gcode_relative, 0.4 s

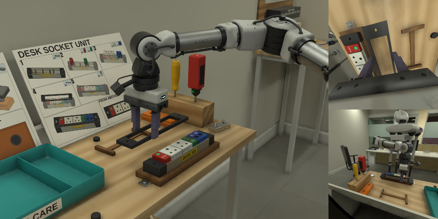R 684 324 881, 1 1 -100, 93 37 2, 52. Base. Camera -115 748 1281, 80 -48 -35, -51 -86 1

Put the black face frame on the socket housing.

G91 G1 X-61.4 Y-28.1 Z-7.3 A0.0 B0.1 C-0.8 S43.0
